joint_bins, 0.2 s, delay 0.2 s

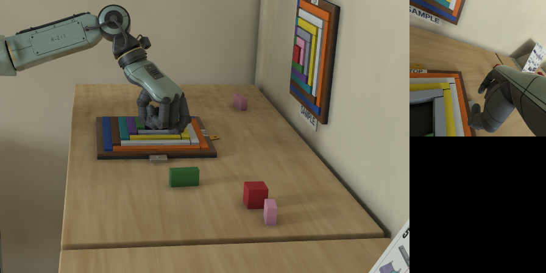R joints -51 -14 121 -24 -81 44, 372 249 56, -2 2 -100, 100 9 -2, 17, tips 22 31 129, 23 81 131, 8 52 89, -13 48 79. Torso joints 718. Base. Camera 1295 -821 542, -57 75 -33, 79 61 5

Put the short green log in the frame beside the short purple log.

142 142 113 117 117 153 39 128 128 128 128 128 128 128 128 128 128 128 128 128 128 128 128
